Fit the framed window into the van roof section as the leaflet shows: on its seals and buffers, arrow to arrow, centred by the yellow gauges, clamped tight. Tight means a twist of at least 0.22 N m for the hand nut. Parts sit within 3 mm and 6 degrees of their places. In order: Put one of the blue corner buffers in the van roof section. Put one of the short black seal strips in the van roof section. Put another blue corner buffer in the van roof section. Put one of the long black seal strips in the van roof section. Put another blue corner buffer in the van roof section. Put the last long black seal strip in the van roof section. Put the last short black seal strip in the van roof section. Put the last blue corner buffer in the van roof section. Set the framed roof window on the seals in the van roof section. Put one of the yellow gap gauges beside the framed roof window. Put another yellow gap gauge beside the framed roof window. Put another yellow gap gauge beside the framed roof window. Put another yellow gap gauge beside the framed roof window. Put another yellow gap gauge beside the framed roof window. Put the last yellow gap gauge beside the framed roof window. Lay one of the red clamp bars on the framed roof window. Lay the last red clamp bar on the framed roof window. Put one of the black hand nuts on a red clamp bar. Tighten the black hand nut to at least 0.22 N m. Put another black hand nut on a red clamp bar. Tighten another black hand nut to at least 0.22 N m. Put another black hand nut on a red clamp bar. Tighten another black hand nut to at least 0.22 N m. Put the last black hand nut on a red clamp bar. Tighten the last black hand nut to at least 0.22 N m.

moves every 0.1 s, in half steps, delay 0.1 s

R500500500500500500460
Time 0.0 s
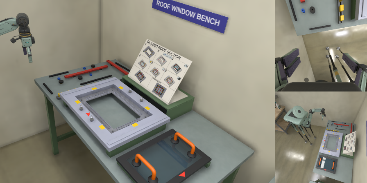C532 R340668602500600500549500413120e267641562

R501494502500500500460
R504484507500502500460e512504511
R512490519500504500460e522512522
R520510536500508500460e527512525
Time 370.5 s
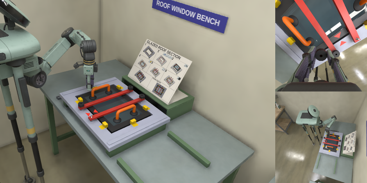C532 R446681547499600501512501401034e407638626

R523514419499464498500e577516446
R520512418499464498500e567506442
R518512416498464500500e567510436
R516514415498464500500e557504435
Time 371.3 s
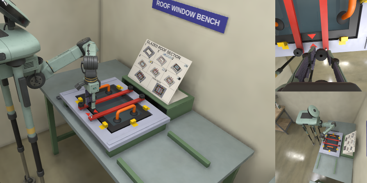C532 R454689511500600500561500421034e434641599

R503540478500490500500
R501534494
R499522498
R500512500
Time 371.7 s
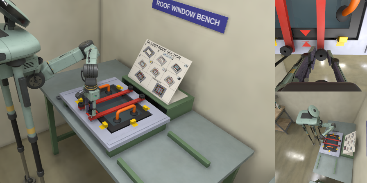C532 R454695510500600501563501422034e436644597

hold
hold
hold
R500500502
R500504502
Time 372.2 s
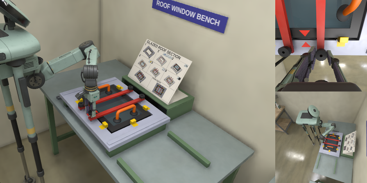C532 R454696510500600500563500422034e436644598

R500508502
R500510500
R500510500
R500510500
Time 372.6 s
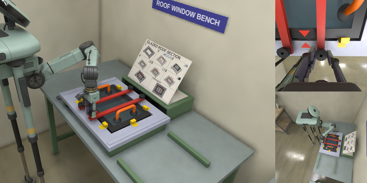C532 R454698510500600500563500422034e436645598

R500510500
hold
hold
R500500500498542500500
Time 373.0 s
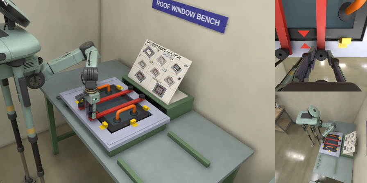C532 R454699510500600501563501422034e436646598

R500500500498586500500e510528502
R500500500498602500500
R500500500498602500500
R500500500498602500500
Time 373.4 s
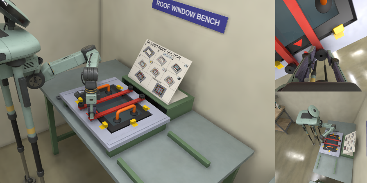C532 R454699510500600500497500400034e439653598

R500500500498602500500e506522499
R500500502498602500500e497496503
R500500502498600500500
R500500502500602500500e500502502
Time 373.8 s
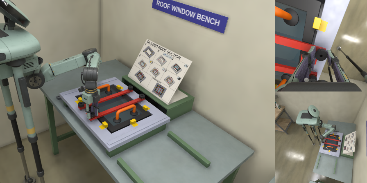C532 R454699510500600500422500437034e440656597

R501500502500604500500e498496501
R501500502500604500500e500502502
R501500502500600500500e495490503
R501500502500602500500
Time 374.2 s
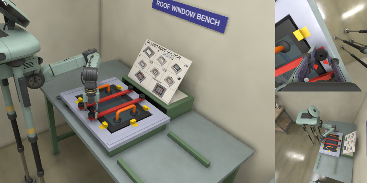C532 R454699510500600500400500500034e440655598

R501500502500602500500e500500500
R501500502500604500500e498494501
R501500502500602500500e502508499
R503500503500602500500e498496500
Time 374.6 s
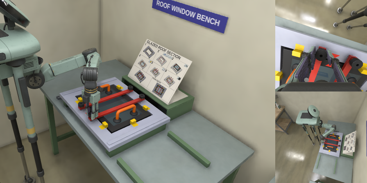C532 R454700510500600500437500578034e440656598

R503500503500602500500e498494500
R503500503500600500500e502506499
R504500501500602498500e498494500
R504500501500604498500
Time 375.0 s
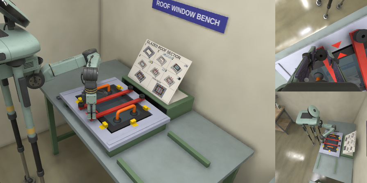C532 R454700510500600500509500600034e440655598

R504500501500602500500e500500498
R504500501500602498500e498492500
R504500501500600498500e502508499
R504500501500602498500
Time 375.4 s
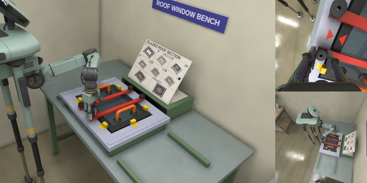C532 R454700510500600500576500565034e440657598

R502500500500596498500e510528494
R502500500500560500500
R502500499500522500500
hold
